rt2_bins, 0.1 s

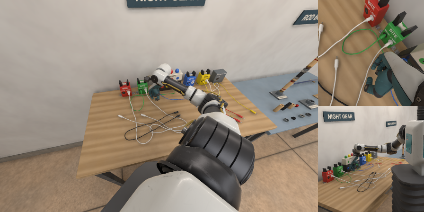R 399 -471 62, -35 28 -89, 89 -18 -41, 12, tips 17 28 106, 17 67 108, 6 43 74, -10 41 66, -22 39 60. Base. Head -51 49. Camera 49 -67 627, 40 -51 -76, -78 -62 1

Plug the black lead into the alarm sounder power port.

0 121 130 127 132 126 152 223 128 128 128 128 128 128 128 128 128 128 128 128 128 128 128 128 128 128 128 128
